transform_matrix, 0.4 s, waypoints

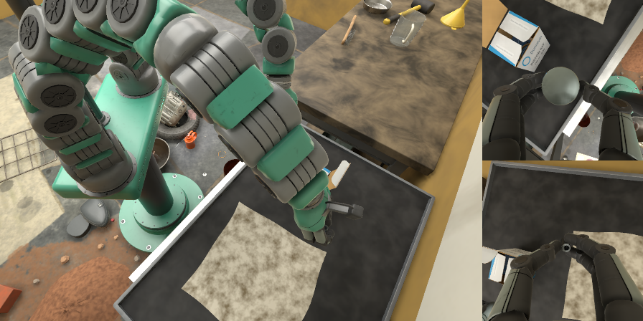R 653 -451 104, 47 -4 -88, -35 -93 -14, 2, tips 0 -9 145, 12 10 146, -12 11 146. L 572 -218 77, 7 -47 -88, -98 12 -14, 42, tips 0 30 145, 12 -29 146, -12 -29 146. Camera 469 -632 606, 1 56 -83, 100 1 3
right matrix: 0.809 -0.348 0.473 0.653 -0.373 -0.927 -0.044 -0.451 0.454 -0.141 -0.880 0.104; gripper: 0.002; thumb: 0.000 -0.009 0.145; index: 0.012 0.010 0.146; middle: -0.012 0.011 0.146
left matrix: -0.168 -0.983 0.070 0.572 -0.876 0.117 -0.469 -0.218 0.453 -0.140 -0.881 0.077; gripper: 0.042; thumb: 0.000 0.030 0.145; index: 0.012 -0.029 0.146; middle: -0.012 -0.029 0.146

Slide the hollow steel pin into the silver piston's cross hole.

right matrix: 0.804 -0.246 0.541 0.590 -0.505 -0.763 0.403 -0.424 0.314 -0.598 -0.738 0.117; gripper: 0.000; thumb: 0.000 -0.005 0.143; index: 0.012 0.008 0.145; middle: -0.012 0.007 0.145
left matrix: -0.229 -0.973 0.036 0.563 -0.861 0.185 -0.473 -0.249 0.454 -0.139 -0.880 0.110; gripper: 0.027; thumb: 0.000 -0.001 0.133; index: 0.012 -0.005 0.139; middle: -0.012 -0.005 0.139
